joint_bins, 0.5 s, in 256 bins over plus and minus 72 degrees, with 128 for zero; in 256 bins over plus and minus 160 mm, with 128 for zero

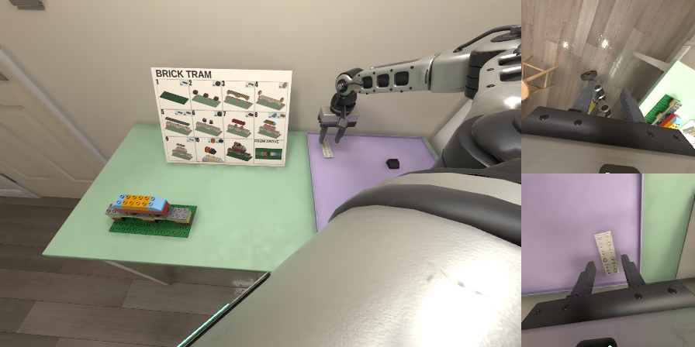R joints 78 81 -108 77 -85 61 -148, 364 -555 55, 0 -1 -100, 60 80 0, 46. L joints 67 102 -63 128 96 -91 89, 279 400 246, 0 0 -100, 88 -48 0, 46. Torso joints 429. Base. Head -37 53. Camera 99 -45 534, 48 -37 -80, -60 -80 0

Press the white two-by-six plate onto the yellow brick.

119 121 126 120 133 119 124 107 128 128 128 128 128 128 128 107 128 128 128 128 128 128
